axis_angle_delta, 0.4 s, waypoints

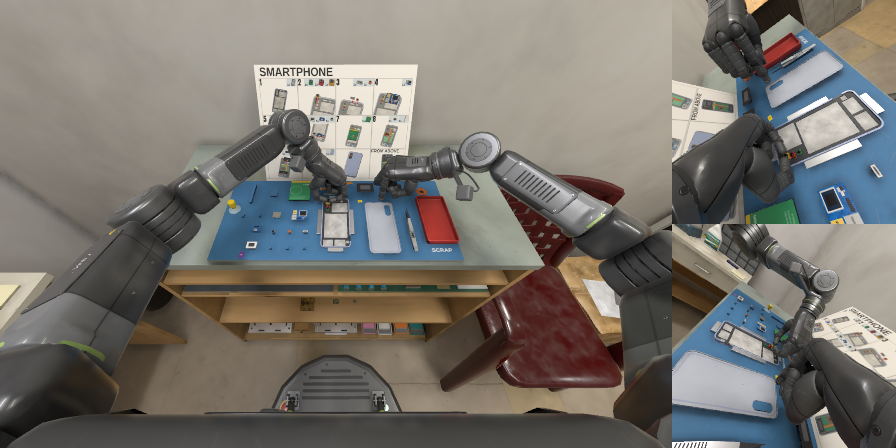R 505 -120 66, 9 33 -94, 24 91 34, 0, tips 21 45 80, 17 48 125, 6 44 75, -10 40 66, -23 39 60. L 530 19 16, -12 13 -98, -8 99 14, 0, tips 18 -35 106, 19 -54 107, 6 -45 65, -10 -41 59, -22 -41 53. Base. Head 0 50. Camera 90 -2 495, 61 0 -79, 0 -100 0

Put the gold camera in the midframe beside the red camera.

right position: 0.0 0.0 0.0; thumb: 0.0 0.0 0.0; index: 0.0 0.0 0.1; middle: 0.0 -0.1 0.1; ring: 0.0 0.0 0.0; little: 0.0 0.0 0.0
left position: 0.2 0.0 -0.6; thumb: 0.1 -0.4 -0.2; index: 0.1 0.3 -0.1; middle: 0.0 0.0 0.0; ring: 0.0 0.0 0.0; little: 0.0 0.0 0.0
base: 0.0 0.0 0.0
head: -0.1 -0.1
